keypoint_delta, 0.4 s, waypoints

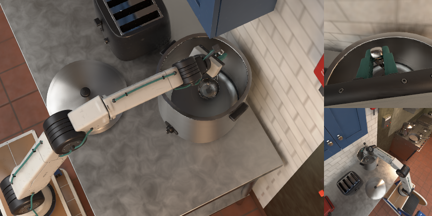R 170 1723 847, 55 61 57, 72 -1 -69, 20. Camera 2069, -2 94 35, 100 2 0

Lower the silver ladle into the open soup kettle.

R530510535514500487486500513
